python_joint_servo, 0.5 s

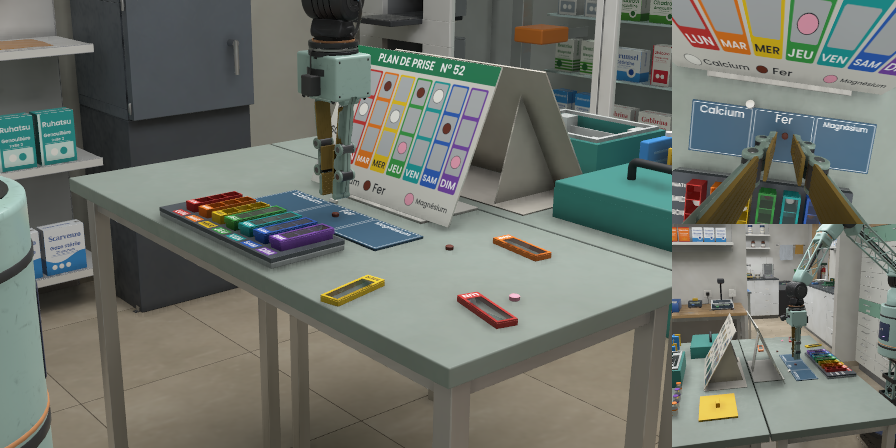R joints -20 54 92 0 34 20, 833 290 69, 0 0 -100, -1 -100 0, 28. Torso joints 262. Base. Camera -242 -1112 546, 58 76 -30, 79 -61 -1
arm.servo_j([-0.346, 0.948, 1.601, 0.006, 0.593, 0.355])
arm.gripper.move(0.028)
torso.move(0.262)
base.move(0.000, 0.000, 0.000)

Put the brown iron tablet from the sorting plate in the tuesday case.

arm.servo_j([-0.343, 0.992, 1.597, 0.004, 0.554, 0.353])
